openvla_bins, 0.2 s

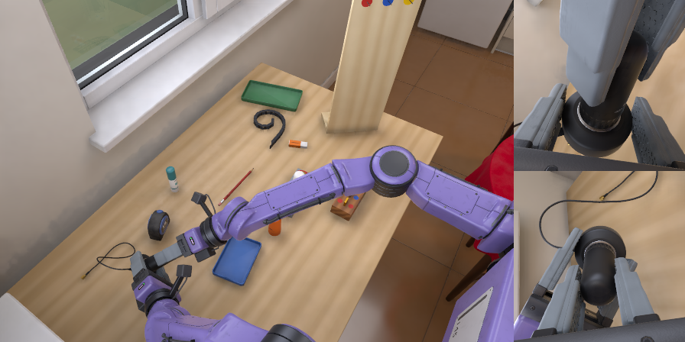R -210 198 914, -84 46 30, 34 0 94, 32. L -257 223 934, -43 -41 81, 56 58 59, 64. Base. Camera 970, 1 -63 -78

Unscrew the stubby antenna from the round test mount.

128 128 128 200 88 102 60 128 128 128 128 128 128 147 128 128 128
